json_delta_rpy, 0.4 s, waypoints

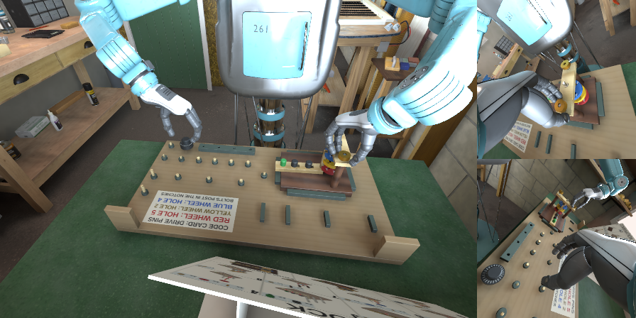R 436 -222 940, 0 0 -100, 18 98 0, 52, tips 15 13 124, 24 80 125, 7 80 125. L 483 177 946, 1 0 -100, 80 60 1, 35, tips 16 -22 124, 24 -72 126, 6 -72 125. Base. Camera 925 5 1306, -74 -12 -66, -14 99 -3

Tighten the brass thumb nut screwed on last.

{"right": {"position": {"x": 0.1, "y": -0.3, "z": -0.3}, "grip": 0.55, "thumb": {"thumb_x": 0.2, "thumb_y": -0.8, "thumb_z": 0.0}, "index": {"index_x": 0.0, "index_y": 0.2, "index_z": 0.0}, "middle": {"middle_x": 0.0, "middle_y": 0.1, "middle_z": 0.0}}, "left": {"position": {"x": 0.2, "y": 0.4, "z": 0.5}, "rotation": {"roll": -0.1, "pitch": 0.0, "yaw": 14.0}, "thumb": {"thumb_x": 0.1, "thumb_y": -0.1, "thumb_z": -0.5}, "index": {"index_x": -0.1, "index_y": -0.7, "index_z": 0.1}, "middle": {"middle_x": 0.1, "middle_y": 0.4, "middle_z": -0.3}}, "base": {"forward": -0.1, "left": -0.2, "turn_left": 0.0}}
